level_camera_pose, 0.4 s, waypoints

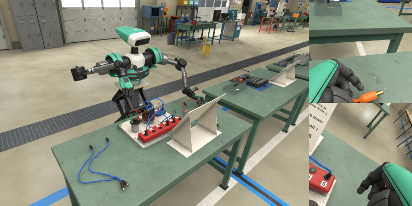R -143 596 1150, 1 100 0, 52 -1 -85, 16, tips 15 25 124, 15 68 126, 6 44 74, -10 40 66, -21 39 59. L 484 881 1570, 43 76 -48, -73 -1 -68, 16, tips 15 -25 124, 15 -68 125, 7 -44 74, -10 -40 66, -21 -39 59. Base. Camera 917, 2 48 88, 100 -4 0
R464649537501600500552499415016t500500500i500500500m500500500r500500500l500500500 L621720643543576452427499432016t500500500i500500500m500500500r500500500l500500500 B500500500

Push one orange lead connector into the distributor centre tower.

R464649538502600500552499415016l501500500 L623722643543576451426499433016m500500499l501499499 B500499500
